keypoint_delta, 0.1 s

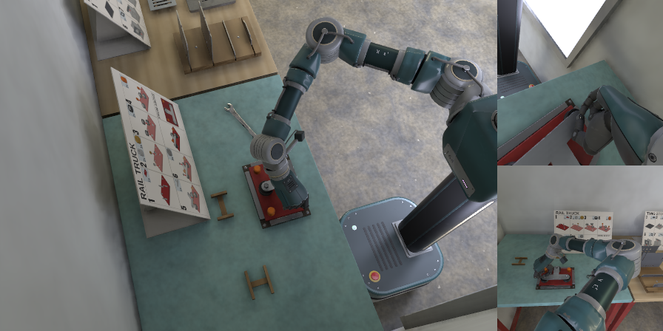R 126 1195 444, -1 100 1, 66 1 -75, 1, tips 18 35 106, 18 57 107, 7 44 65, -10 40 58, -21 40 52. Base. Camera 1245, 0 91 42, 100 0 0

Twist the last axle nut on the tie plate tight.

R498499501509501500490501499t501506497i501492496m500501498r500501498l500500500 B500500500
